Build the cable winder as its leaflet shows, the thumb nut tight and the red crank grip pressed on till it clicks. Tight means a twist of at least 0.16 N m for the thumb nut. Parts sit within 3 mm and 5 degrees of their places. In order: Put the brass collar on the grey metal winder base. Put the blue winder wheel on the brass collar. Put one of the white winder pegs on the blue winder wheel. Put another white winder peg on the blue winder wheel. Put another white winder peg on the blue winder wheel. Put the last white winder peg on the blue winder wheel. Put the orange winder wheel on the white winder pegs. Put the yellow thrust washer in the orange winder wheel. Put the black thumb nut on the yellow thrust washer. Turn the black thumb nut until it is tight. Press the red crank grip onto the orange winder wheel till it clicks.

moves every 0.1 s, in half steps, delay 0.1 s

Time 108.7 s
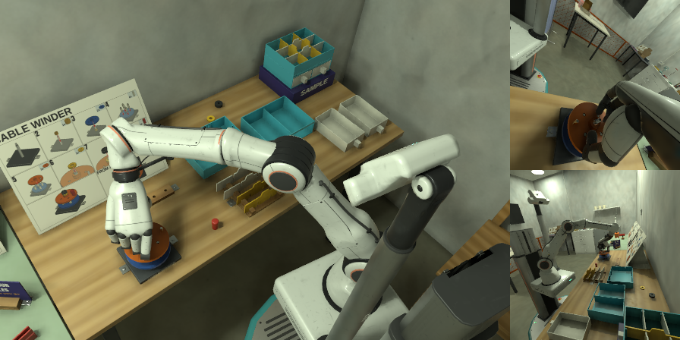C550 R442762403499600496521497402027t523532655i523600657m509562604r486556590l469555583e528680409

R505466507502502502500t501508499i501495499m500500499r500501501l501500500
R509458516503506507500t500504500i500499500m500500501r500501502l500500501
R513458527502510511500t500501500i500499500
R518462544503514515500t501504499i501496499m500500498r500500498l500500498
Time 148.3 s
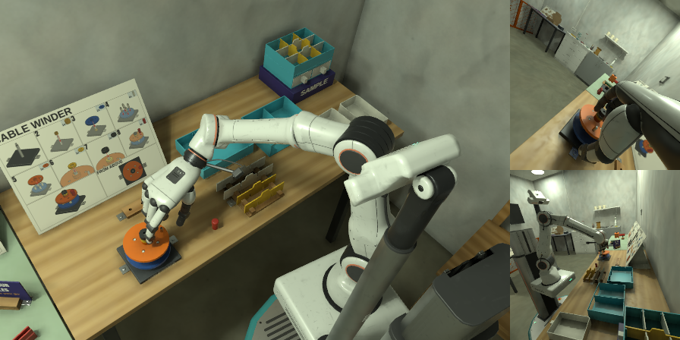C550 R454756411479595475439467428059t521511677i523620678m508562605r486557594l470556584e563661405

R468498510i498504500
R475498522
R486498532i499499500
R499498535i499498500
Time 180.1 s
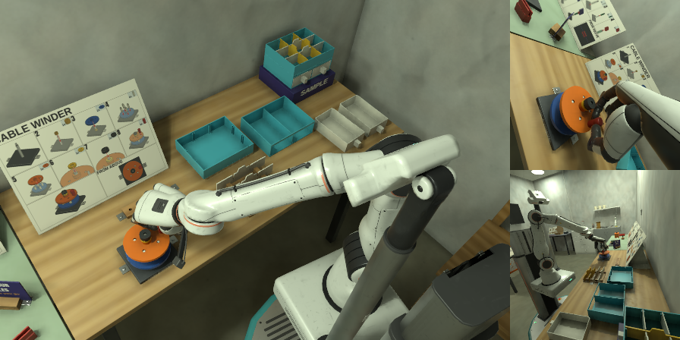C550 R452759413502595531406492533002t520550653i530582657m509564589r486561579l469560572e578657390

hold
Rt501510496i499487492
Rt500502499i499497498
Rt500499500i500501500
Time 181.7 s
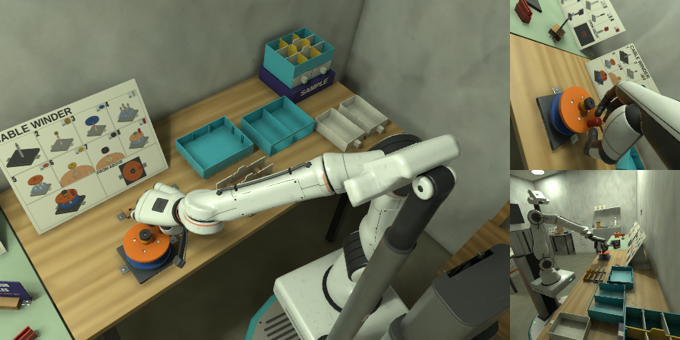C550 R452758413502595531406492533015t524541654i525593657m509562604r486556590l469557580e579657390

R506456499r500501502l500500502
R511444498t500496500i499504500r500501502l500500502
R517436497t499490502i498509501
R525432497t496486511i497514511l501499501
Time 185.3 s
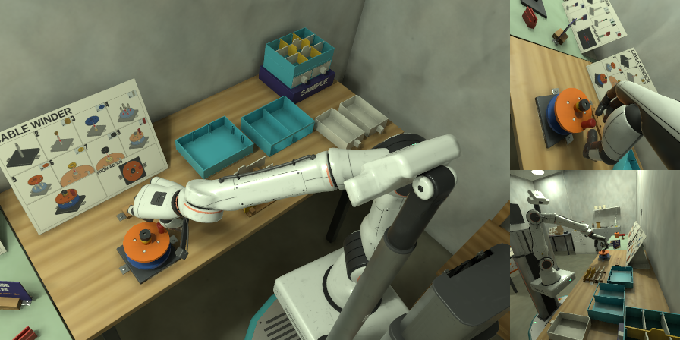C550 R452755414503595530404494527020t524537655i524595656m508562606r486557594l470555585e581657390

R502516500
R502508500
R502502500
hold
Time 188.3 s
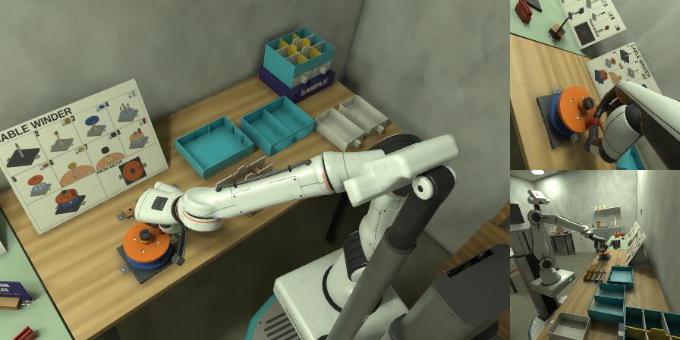C550 R453758413504596529406494533006t525546654i526583657m509564589r486560580l469559573e579657390

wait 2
R502498502t500504498i500495498
Rt500501499i500498499
Rt500499500i500501500
Rt500499500
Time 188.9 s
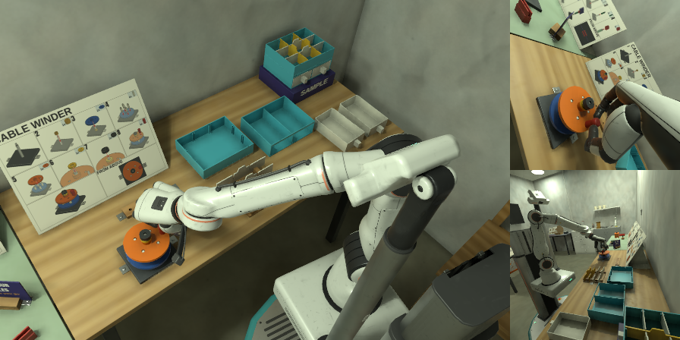C550 R452758413504596529406494533007t525545654i525584657m509564589r486560580l469559573e579657390

Rt500498500i500502500
Rt500497500i500502500
Rt500495500i500507499m500499503r500499502l500499502
Ri499507499m500499508r500498506l501498505
Rt500499500m500499508r500499505l500498504
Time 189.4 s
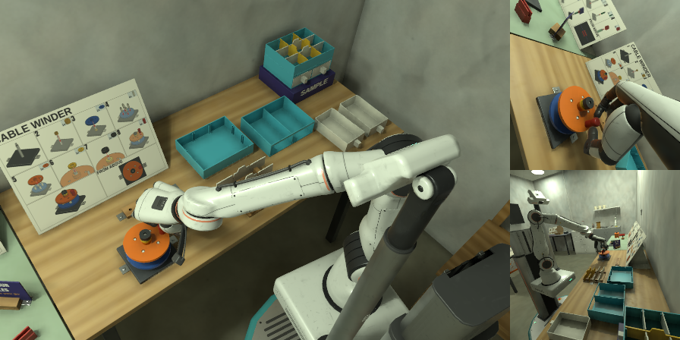C550 R453758413504596529406494533015t525540654i525591656m509563592r486559583l469558575e579657390

Rm500500509r500498509l501498507
Rm500500508
R500496500m500499507r500499506l501499506
R502490500m500500503l500500503
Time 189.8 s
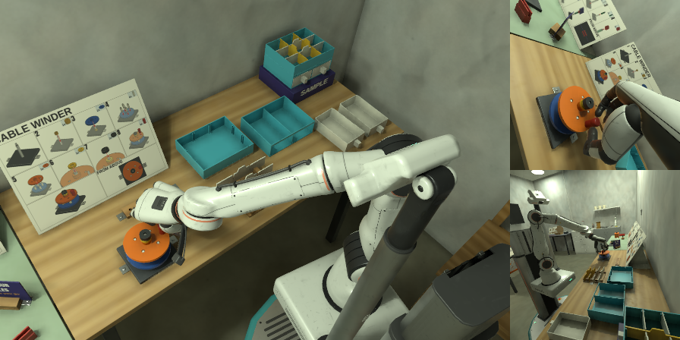C550 R452758413504596529406494533015t525541654i524593656m509562604r486557592l470555582e579657390

R502482500m500500502
R502472500r500500501
R504456499l501500501
R508442500t499496500i499503500
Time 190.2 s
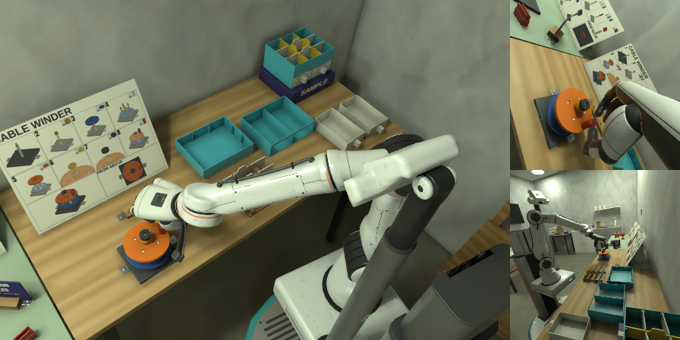C550 R453751413504596529406494533015t525541654i524593656m509562605r486557594l470556584e581656390

R513434498t499491500i499508500
R519428496t494487510i497513510
R525428495t496488515i498509513
R531432496t498494512i499504510
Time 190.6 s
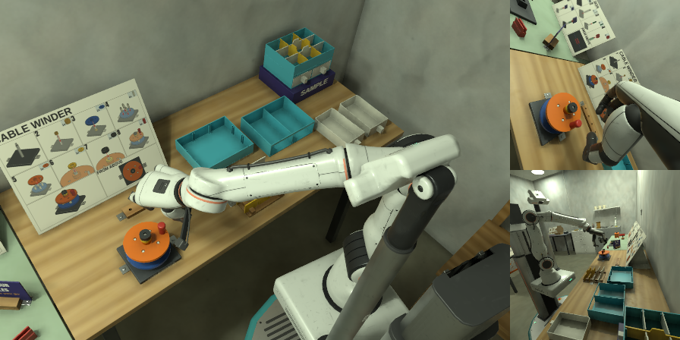C550 R456738412503596529406493533032t521529661i522605663m509562605r486557594l470555585e587656390

R529442495t500497506i500503505
R525454495t501496503
R517470497t501497501
R512482500t501500500
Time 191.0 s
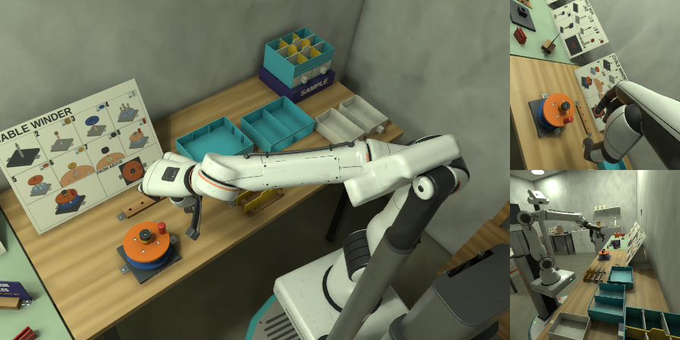C550 R461727411503596529406493533041t521523671i521609671m509562605r486557594l470555585e595657391

R506492501
hold
hold
hold
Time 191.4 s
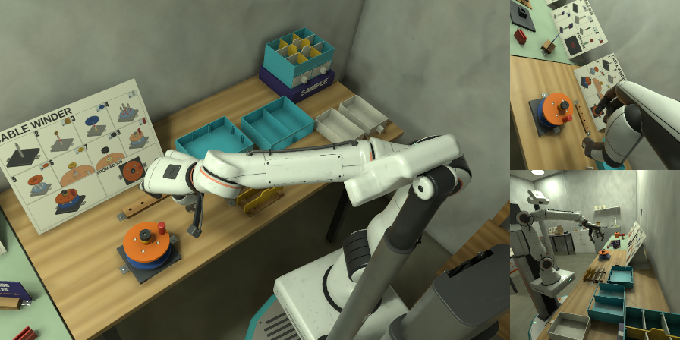C550 R462725411504596529406494533040t522524671i521609671m509562605r486557594l470555585e596657391

hold
hold
hold
R504498503
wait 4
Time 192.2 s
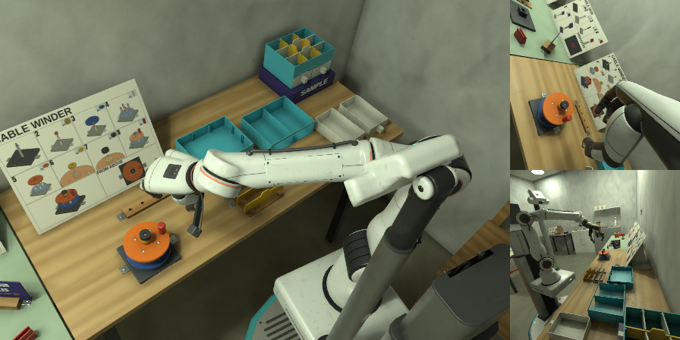C550 R462725411504595529406494533040t522524671i521609671m509562605r486557594l470555585e596657391

hold
hold
hold
hold
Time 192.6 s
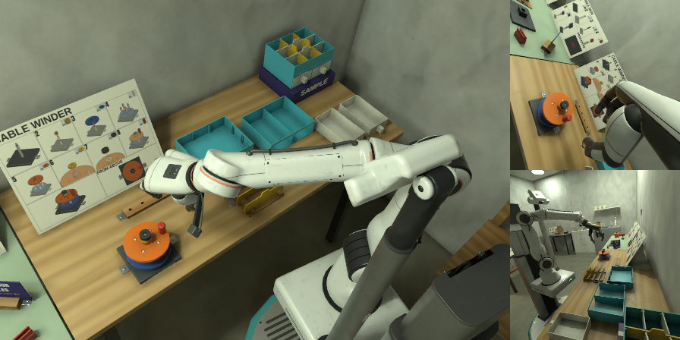C550 R462725411504595529406494533040t522524671i521609671m509562605r486557594l470555585e596657391

hold
hold
hold
hold
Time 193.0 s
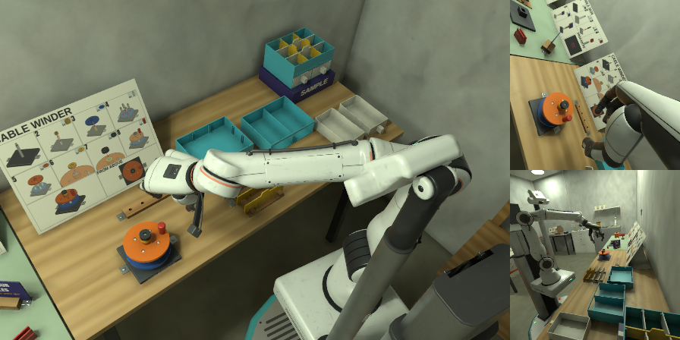C550 R462725411504595529406494533040t522524671i521609671m509562605r486557594l470555585e596657391

done
